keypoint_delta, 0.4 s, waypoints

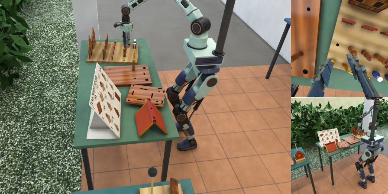R -118 1002 1898, 1 100 0, -52 1 86, 44. Base. Camera 1903, 2 63 78, 100 -4 0

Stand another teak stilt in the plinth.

R483525544497501500500500501 B500500500
